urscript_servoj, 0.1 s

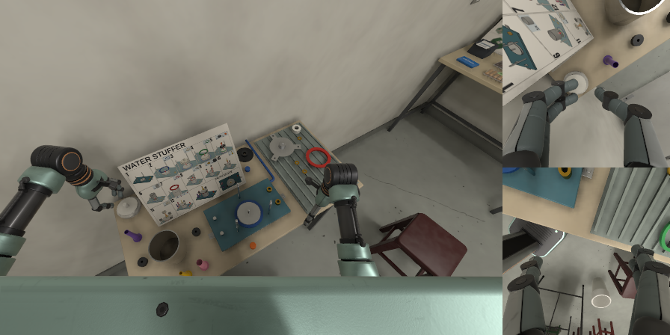R joints -2 2 103 2 -101 40, 407 -246 932, 0 0 -100, 77 -64 0, 126, tips 0 -75 145, 12 73 147, -12 74 147. L joints -4 52 99 52 -92 -2, 404 473 1011, 0 0 -100, -99 17 0, 24, tips 0 21 145, 12 -20 146, -12 -20 146. Torso joints 906. Base. Head 0 57. Camera 122 2 1654, 54 0 -84, 0 -100 0
servoj([-0.0283, 0.0330, 1.7958, 0.0339, -1.7682, 0.7031]) # right
rq_move(0) # right
set_thumb([0.000, -0.075, 0.145]) # right
set_index([0.012, 0.073, 0.147]) # right
set_middle([-0.012, 0.074, 0.147]) # right
servoj([-0.0713, 0.9025, 1.7366, 0.9007, -1.5983, -0.0429]) # left
rq_move(207) # left
set_thumb([0.000, 0.021, 0.145]) # left
set_index([0.012, -0.020, 0.146]) # left
set_middle([-0.012, -0.020, 0.146]) # left
set_torso([0.906])
set_base([0.000, 0.000, 0.0000])
set_head([0.0007, 1.0010])

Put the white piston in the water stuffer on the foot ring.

servoj([-0.0276, 0.0314, 1.7959, 0.0320, -1.7690, 0.7027]) # right
set_thumb([0.000, -0.075, 0.146]) # right
set_middle([-0.012, 0.073, 0.147]) # right
servoj([-0.0402, 0.8606, 1.6665, 0.8615, -1.5888, -0.1003]) # left
set_index([0.012, -0.020, 0.147]) # left
set_middle([-0.012, -0.020, 0.147]) # left
set_base([0.000, 0.000, -0.0003])
